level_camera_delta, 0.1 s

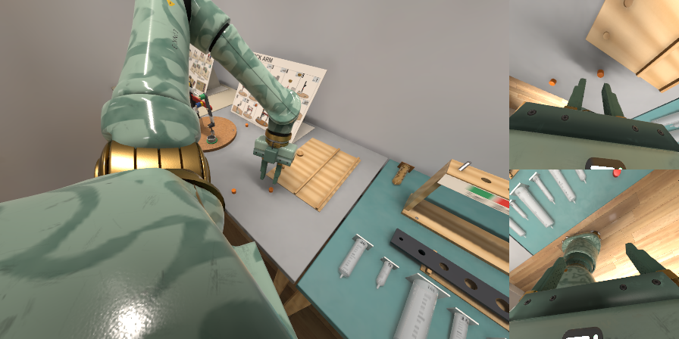R 290 203 -195, 0 100 0, 41 0 -91, 110. L 45 397 351, -12 97 -20, 90 2 -43, 30. Base. Head 66 46. Camera 457, 0 72 70, 100 0 0

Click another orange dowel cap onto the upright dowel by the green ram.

L507505495496491499500
